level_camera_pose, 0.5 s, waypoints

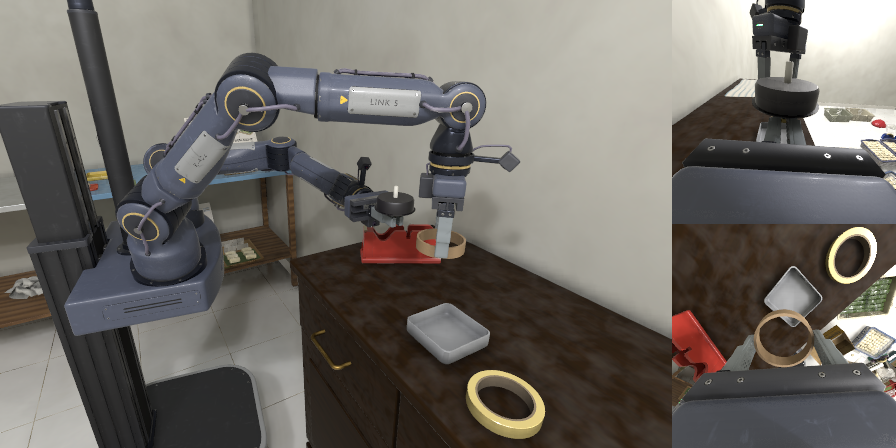R 184 268 579, 0 100 0, -24 0 -97, 80. L 119 277 690, 43 1 -90, -90 0 -43, 7. Base. Camera 457, 0 38 92, 100 0 0
R546567395500600500476500403080 L530569422543501410410500457007 B500500500

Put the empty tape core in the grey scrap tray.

R550594387501600500472500404077 L530569422543500410410500457000
